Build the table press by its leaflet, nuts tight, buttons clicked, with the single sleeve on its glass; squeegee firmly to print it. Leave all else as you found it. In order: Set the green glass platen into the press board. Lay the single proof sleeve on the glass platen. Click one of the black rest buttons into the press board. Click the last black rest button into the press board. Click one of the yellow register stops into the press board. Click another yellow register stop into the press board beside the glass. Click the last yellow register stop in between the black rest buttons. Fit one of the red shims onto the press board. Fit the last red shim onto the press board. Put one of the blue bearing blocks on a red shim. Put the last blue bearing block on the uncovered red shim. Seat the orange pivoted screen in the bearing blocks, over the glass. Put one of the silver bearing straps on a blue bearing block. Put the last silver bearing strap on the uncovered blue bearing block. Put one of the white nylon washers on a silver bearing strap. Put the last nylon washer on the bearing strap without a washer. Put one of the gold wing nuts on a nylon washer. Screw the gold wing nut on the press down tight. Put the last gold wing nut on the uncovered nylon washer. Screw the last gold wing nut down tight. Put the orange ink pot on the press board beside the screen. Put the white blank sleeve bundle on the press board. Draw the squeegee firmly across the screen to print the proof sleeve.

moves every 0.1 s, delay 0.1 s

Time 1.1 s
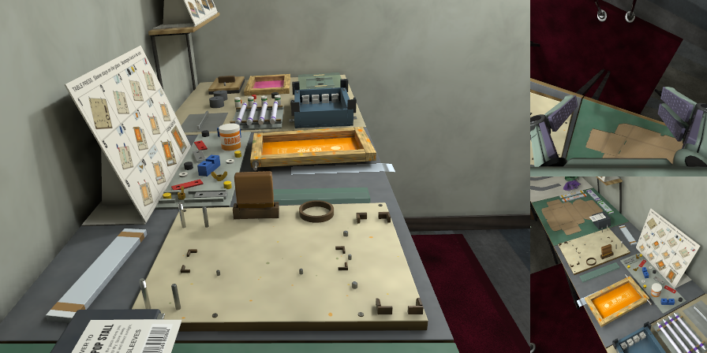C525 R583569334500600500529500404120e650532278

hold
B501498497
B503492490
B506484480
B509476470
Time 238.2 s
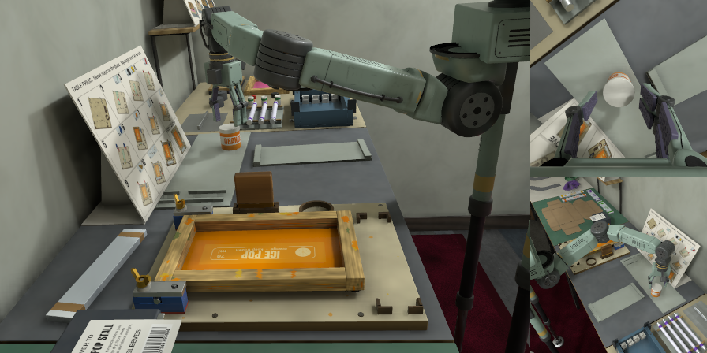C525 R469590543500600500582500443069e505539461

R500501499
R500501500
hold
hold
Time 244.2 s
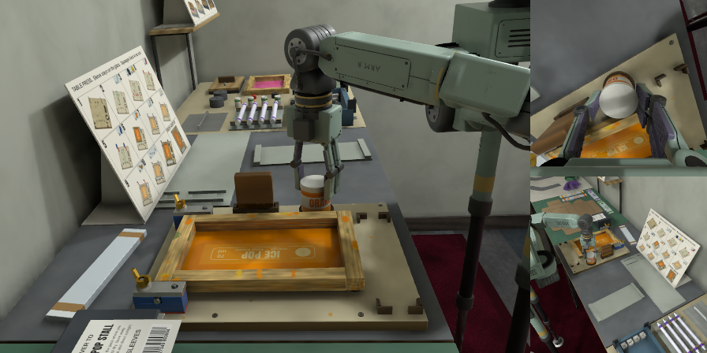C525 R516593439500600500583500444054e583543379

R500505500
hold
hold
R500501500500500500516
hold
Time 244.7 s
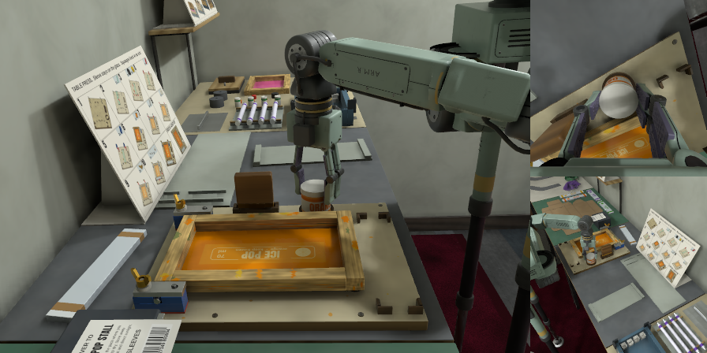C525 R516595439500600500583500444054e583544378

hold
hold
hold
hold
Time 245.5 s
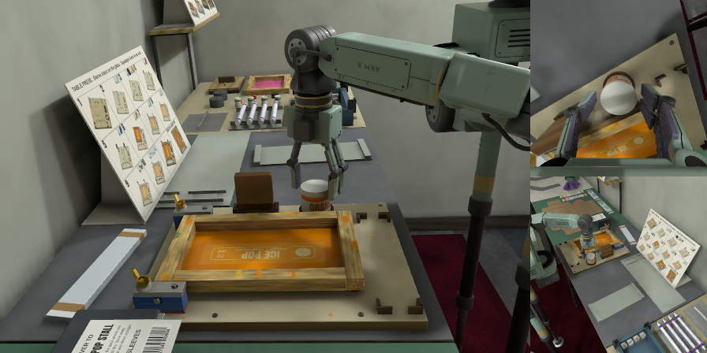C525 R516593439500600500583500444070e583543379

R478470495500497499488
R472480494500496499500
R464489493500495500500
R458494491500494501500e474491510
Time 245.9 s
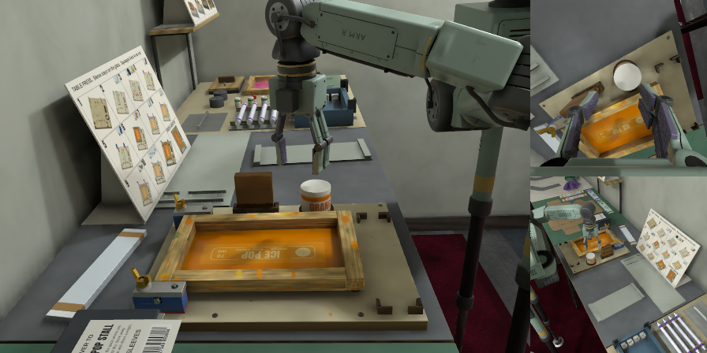C525 R510579437501600500584500446066e577536382

R453497490500494501500
R449498489499493501500
R446501488499492501500
R447505488500493501500
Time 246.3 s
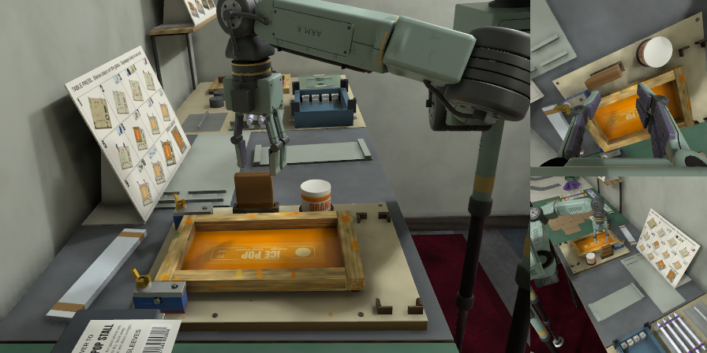C525 R489576432501600500589499455058e564534386

R449509489500493501500
R448512489499493501500
R448516489499493501500
R449518489499493501500
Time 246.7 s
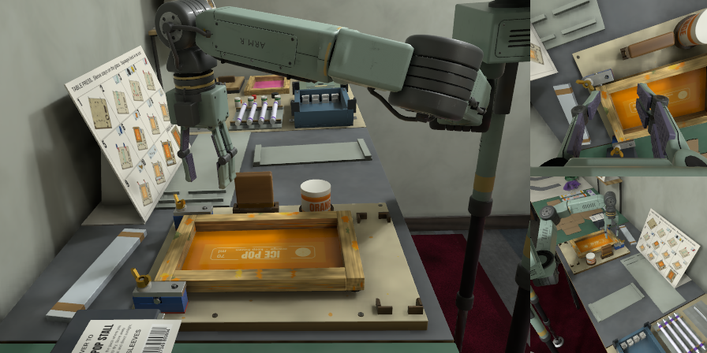C525 R467579426501600500594499465058e548536392

R450520489499493501500
R452523490499494502500
R458523491499494502500
R466520492500495501500
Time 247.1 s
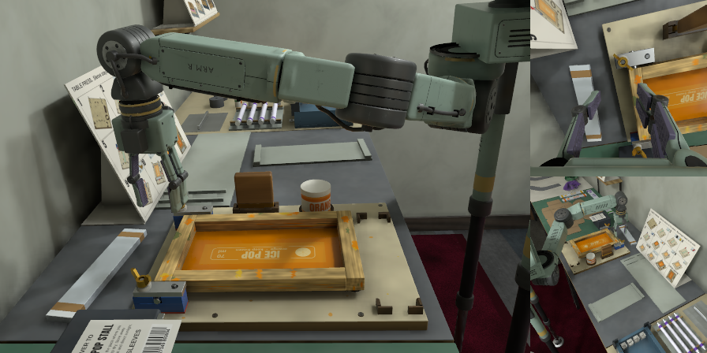C525 R446587421501600500597499474058e532541402

R469520493500497501500
R465523493
R467522493
R475518495
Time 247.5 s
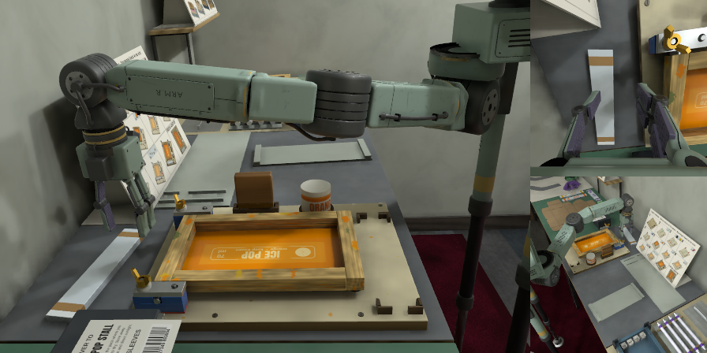C525 R433595418501600501598499479058e520548413

R486512497
R494510498
R498508499499500501500
R499506499
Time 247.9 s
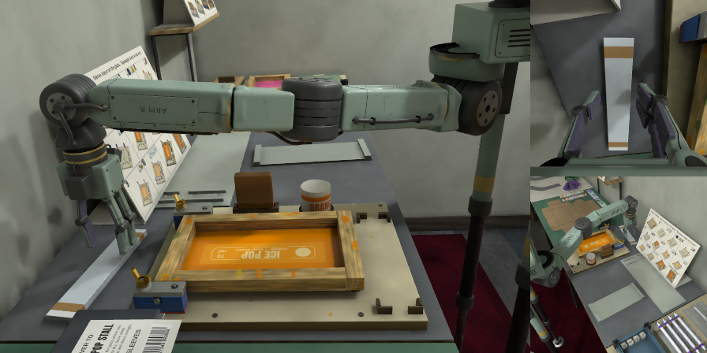C525 R424602416501600501598499479058e513552422

hold
R500501500
hold
hold
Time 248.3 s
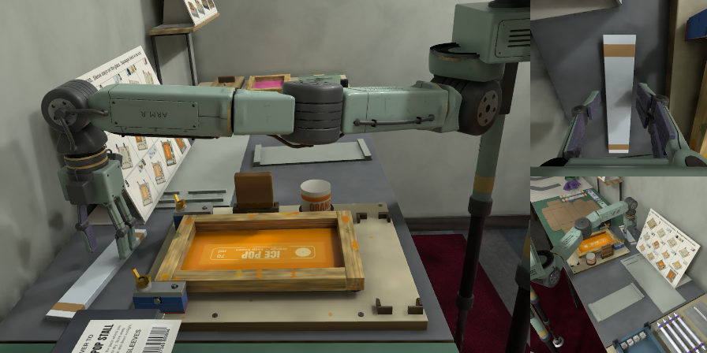C525 R424604416500600500598500479058e514552421

hold
R500505499
R500509498
R500510498
R500507499
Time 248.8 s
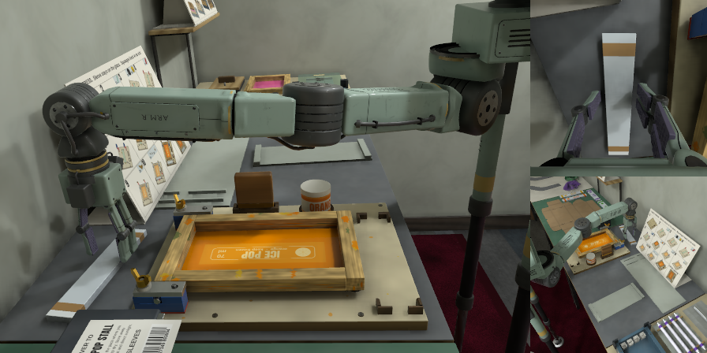C525 R424605416500600500598500479058e514553420

R500505500
hold
R500501500
R500500500500500500478
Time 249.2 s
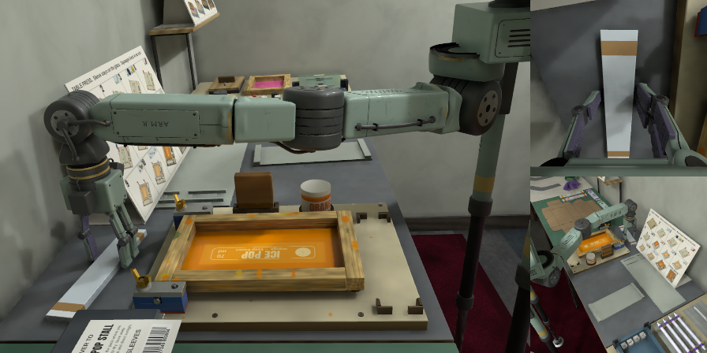C525 R424608416500600500598500479058e514554420

hold
hold
hold
hold
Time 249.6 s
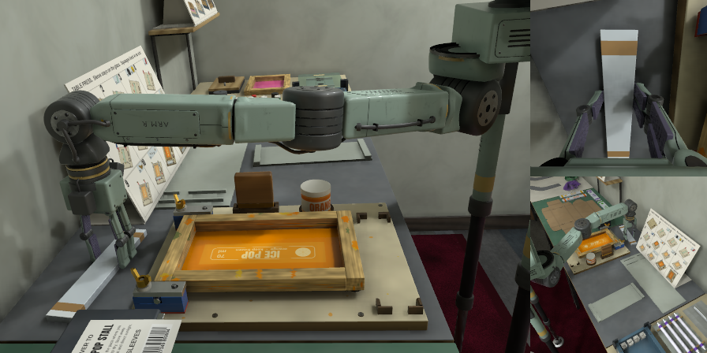C525 R424608416500600500598500479046e514554420

hold
hold
hold
hold
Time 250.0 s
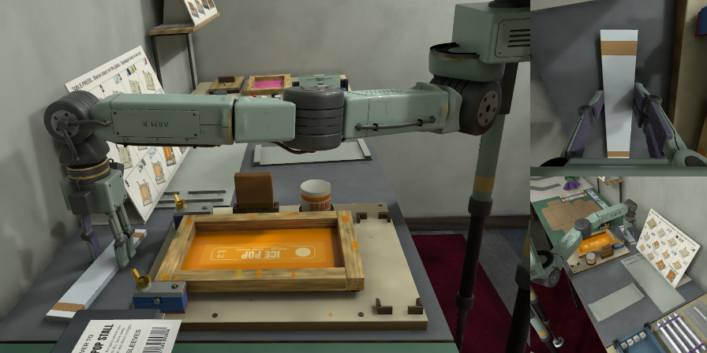C525 R424608416500600500598500479045e514554420

hold
Re500506499
hold
R505490499
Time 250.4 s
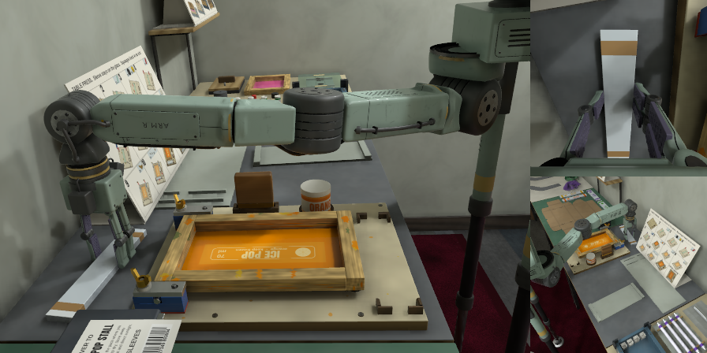C525 R424608416500600500598500479045e514555420

R511475499
R519461498
R525455498500499500500
R531454496
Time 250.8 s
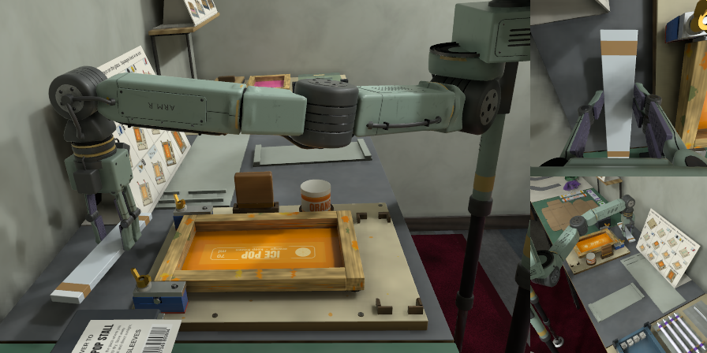C525 R430596415500600500598500479045e518551414

R536459496501499499500
R543467496501498499500
R549478495500498499500
R554484495500498499500
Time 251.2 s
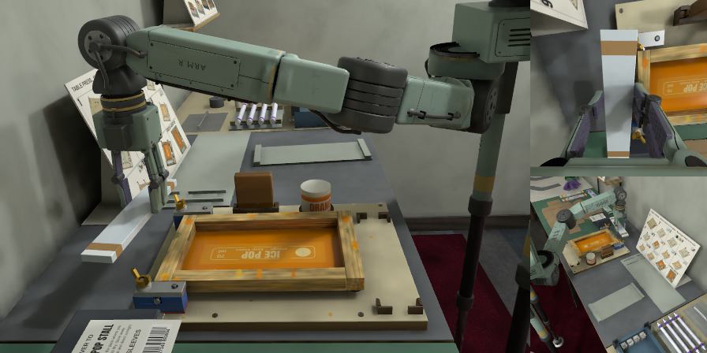C525 R446580414499600499598501482045e531542402

R554486495
R554488495501498498500
R555491494e544500476
R556495494501498499500
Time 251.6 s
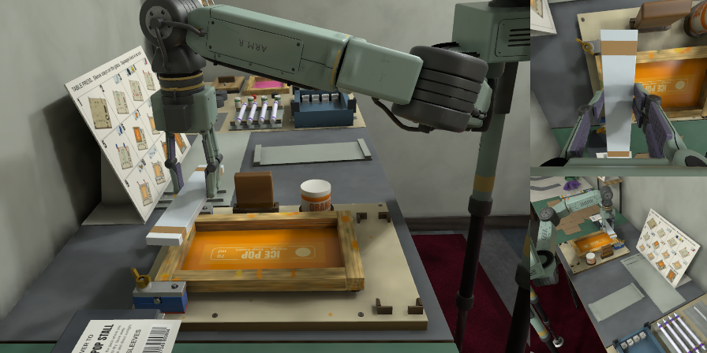C525 R466575413499600499599501484045e551538390

R556498494501498499500e552492483
R557500495501498499500e556487487
R556502495501498499500e554493490
R554506495501498499500
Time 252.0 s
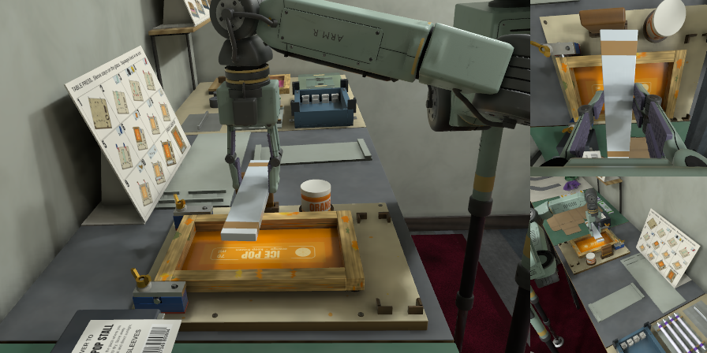C525 R490574411499600499599501487045e573536382

R554511494
R555514494500498499500
R554516495500498499500e549523495
R553516495501498499500e549526498
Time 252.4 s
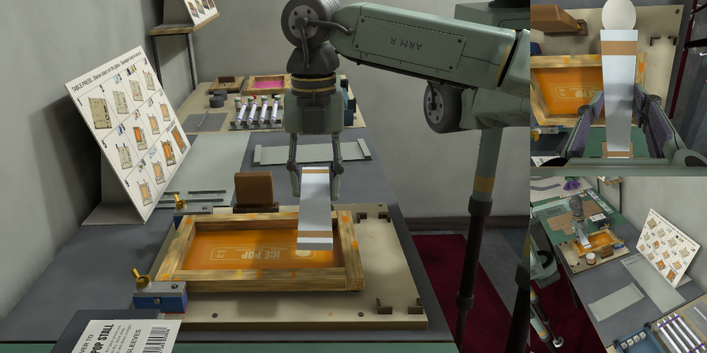C525 R516579409499600499599501490045e596540379

R553516495501498498500
R544519496
R532525497500499499500e532527504
R518526498e515536499
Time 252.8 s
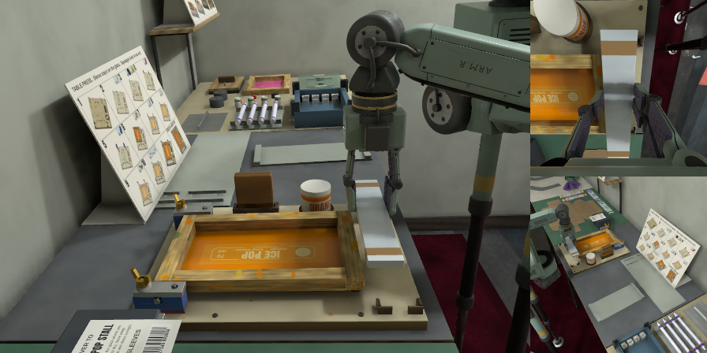C525 R537587408500600500600500492045e617550381

R508522499e503530498
R501516500e500517498
R500512500e501510499
R500507500
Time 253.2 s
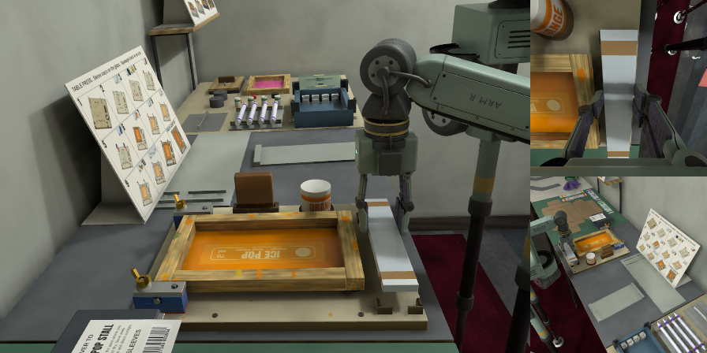C525 R540595408500600500600500492045e621562381

R500505500
hold
R500501500
hold
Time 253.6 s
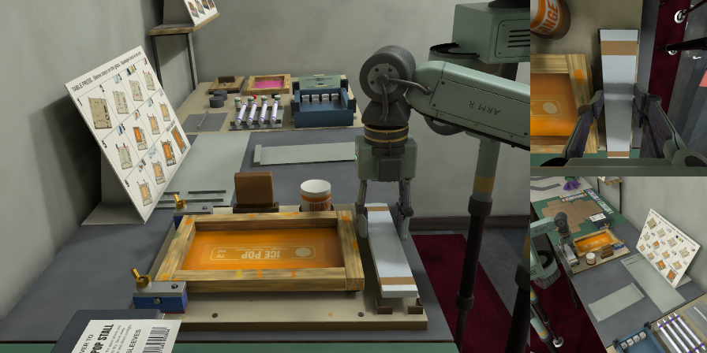C525 R540598408500600500600500492045e622563380

hold
hold
R500500501503499500500
R500501501505499500500
R500503500e498511499
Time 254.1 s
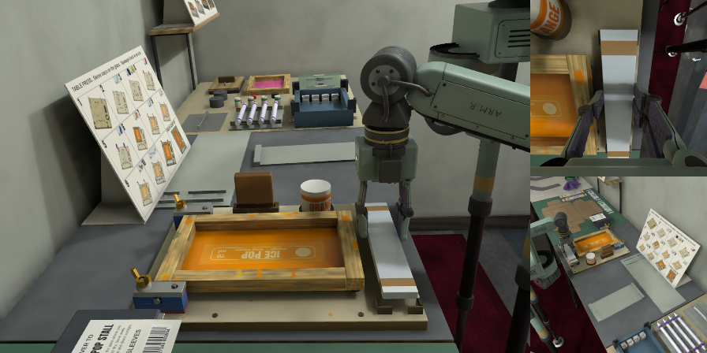C525 R540598408500600501600500493045e622564381

R500505500e498513499
R499505499
R499503497
R500503498498500500500
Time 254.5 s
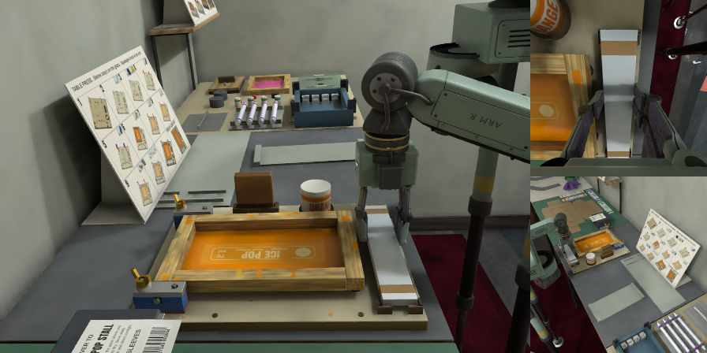C525 R540600407500600504600500493045e621568380

R500506500497500500500
R500508501497500500500
R500507501498500500500
hold
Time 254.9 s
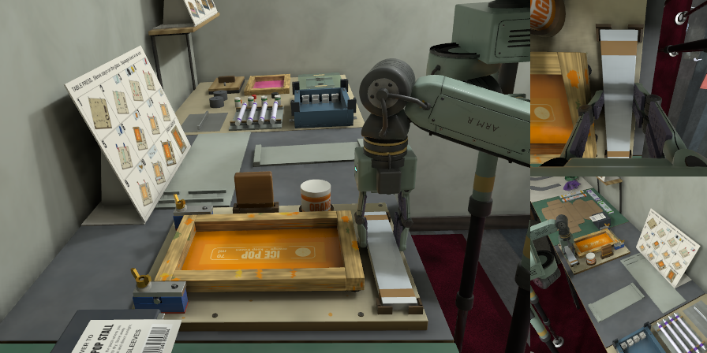C525 R540603407500600501600500493045e621569380

R500501500
hold
hold
R500501500500500500510
R500501500500500500507
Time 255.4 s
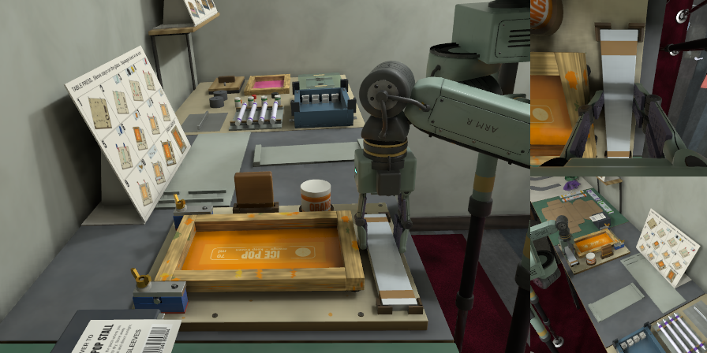C525 R540603407500600500600500493045e621569380

hold
hold
R500497500
R500484500
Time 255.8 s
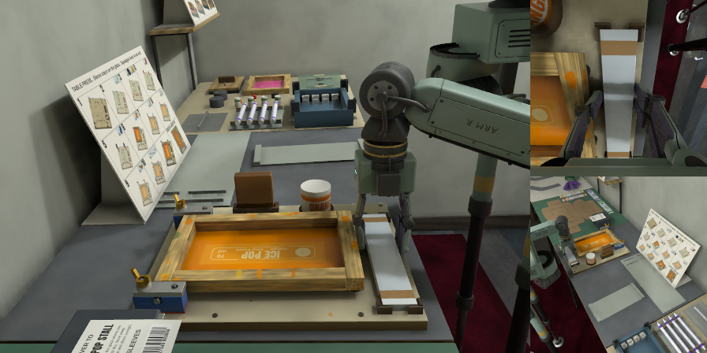C525 R540603407500600500600500493052e621569380

R500470500e499469501
R498461501500498500500e500455503
R494460505500493500500e500446506
R480471514500480500500e484444506
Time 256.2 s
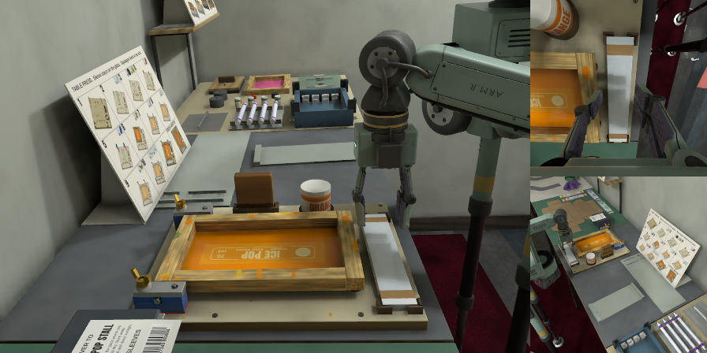C525 R539590408500600500600500496052e621558381

R466482523500466500486e468446505
R458488528500458500500e457451506
R455487530500455501500e448469502
R456487531501455501500e442490498
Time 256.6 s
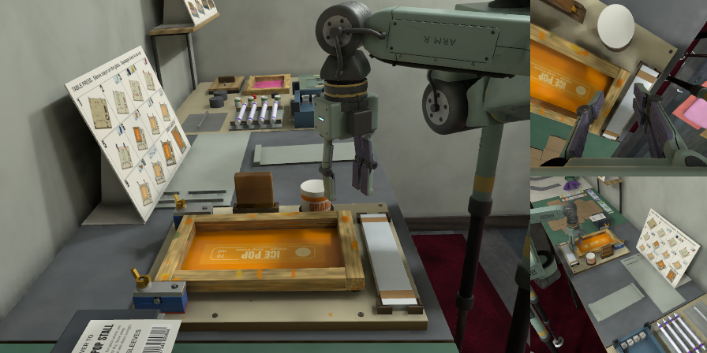C525 R524582417501600499589499545044e609535383

R456489530501456501500e440499499
R455490531500455501500e439500503
R455492531500455501500e440501507
R456496530500461501500e444501511
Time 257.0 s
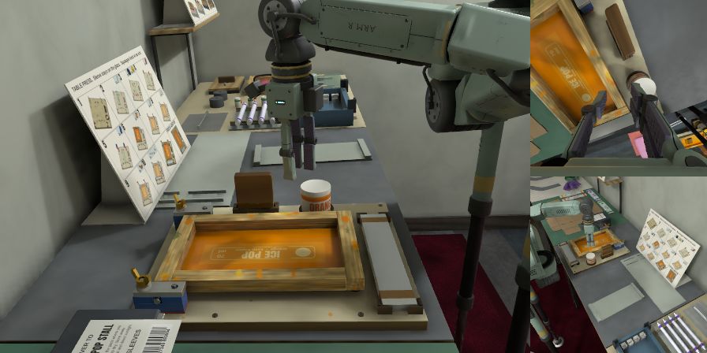C525 R505577430501600500543500590038e584531383

R459501528500470501500e453495515
R468502522500482501500
R479502514
R490505506
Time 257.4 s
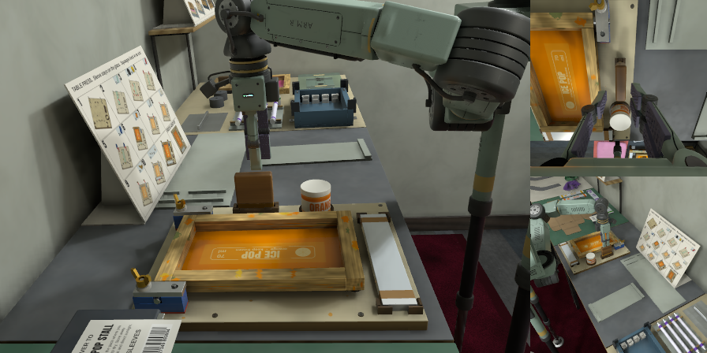C525 R489576440501600500507500600038e563529388

R496508502
R500507500
R500504500
R500502500
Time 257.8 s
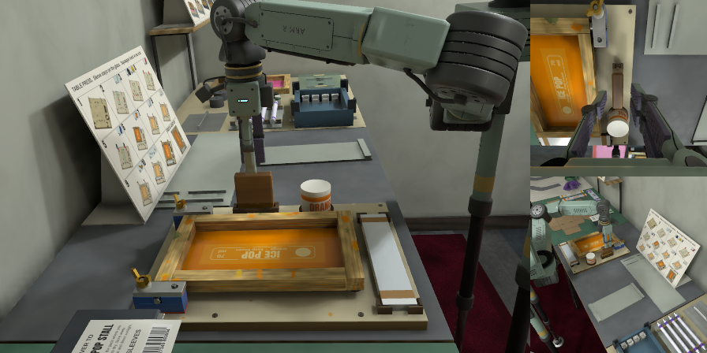C525 R488579441500600500507500600038e561530389

hold
R500501499
hold
hold
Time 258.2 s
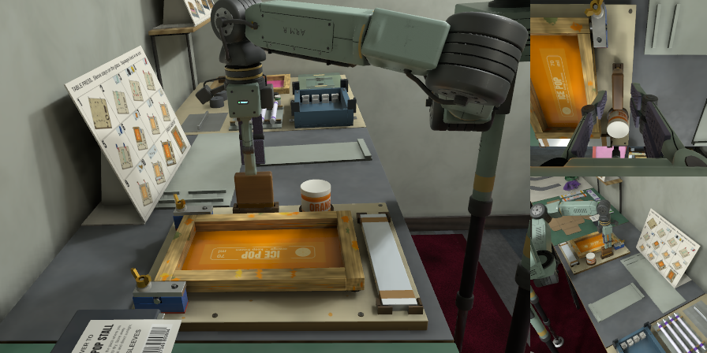C525 R488579441500600500507500600038e561530389

hold
R500510499
R499521499
R499527499
R500526500
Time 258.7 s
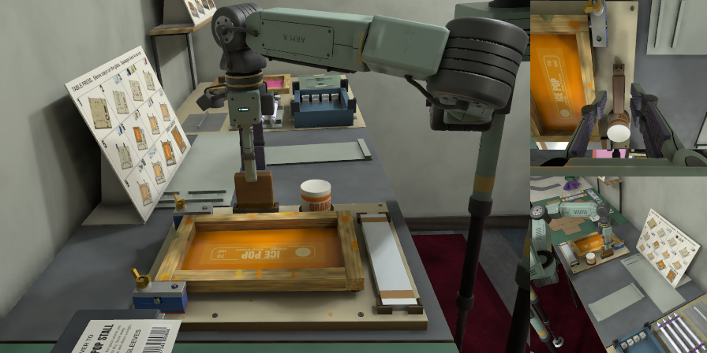C525 R488582441500600500507500600038e560532388

R500518500
R500511500
R500506500
R500503500500500500472
